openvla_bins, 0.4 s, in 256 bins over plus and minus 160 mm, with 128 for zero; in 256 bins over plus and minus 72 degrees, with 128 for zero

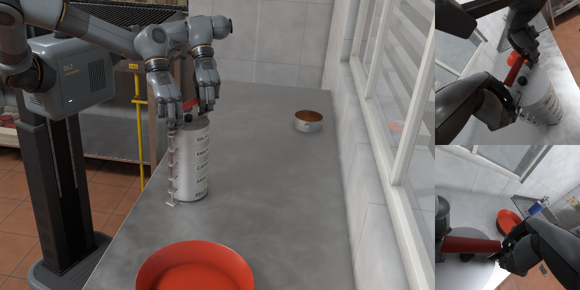R -124 -62 1148, -4 88 47, 39 44 -81, 20, tips 16 28 123, 25 65 124, 6 64 123, -14 43 56. L -43 -117 1257, -3 88 47, -32 -46 83, 19, tips 18 -29 123, 25 -64 124, 6 -66 124, -14 -42 57. Base. Camera 764, 3 -88 -47

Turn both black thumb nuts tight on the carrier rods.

128 128 128 130 95 111 69 127 119 129 128 134 129 128 133 129 128 128 128 128 129 128 128 120 124 66 128 135 130 128 124 129 128 123 130 128 128 128 128 128 128
